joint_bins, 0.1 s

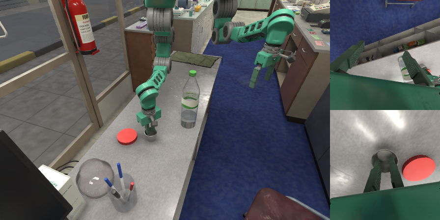R joints 45 -44 58 89 134 129 87, 239 -471 47, 0 0 -100, 4 -100 0, 21. L joints -28 11 91 13 115 154 143, 476 -17 303, 0 0 -100, 0 -100 0, 104. Torso joints 285. Base. Camera 832 -786 729, -64 44 -63, 57 82 -1

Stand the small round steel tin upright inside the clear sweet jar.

128 128 127 128 129 127 129 91 128 128 128 128 128 128 128 255 128 128 128 128
